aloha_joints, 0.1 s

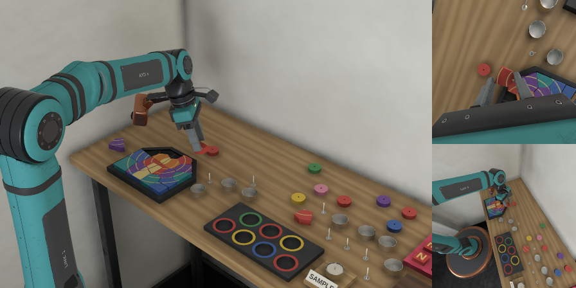R joints -17 -4 112 -15 68 -101, 607 114 70, 14 -21 -97, -83 -56 0, 42. Camera -423 -929 992, 61 58 -54, 67 -74 -3
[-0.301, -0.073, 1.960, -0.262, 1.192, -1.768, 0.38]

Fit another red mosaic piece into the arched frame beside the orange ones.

[-0.408, -0.081, 1.975, -0.258, 1.213, -1.658, 0.29]
